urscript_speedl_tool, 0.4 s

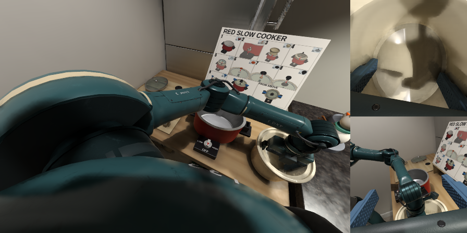R 485 162 108, -75 18 64, 65 0 76, 110. L 393 476 185, 3 100 6, 85 1 -53, 103. Base. Head 50 49. Camera 503, 0 75 66, 100 0 0

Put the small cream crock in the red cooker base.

speedl(in_tool([0.000, 0.000, 0.000, 0.00, 0.00, 0.00]), a=5) # right
rq_move(0) # right
speedl(in_tool([0.017, -0.030, -0.167, -0.04, 0.00, 0.48]), a=5) # left
rq_move(0) # left
set_base([0.000, 0.000, 0.000])
set_head([0.00, 0.00])
